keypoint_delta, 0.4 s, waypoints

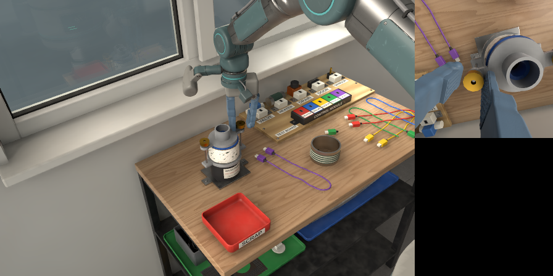R 29 634 872, -1 100 -1, -100 -1 -6, 30. Camera 783, -5 61 79, 100 8 0

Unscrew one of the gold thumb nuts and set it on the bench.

R504500511483500460522501546
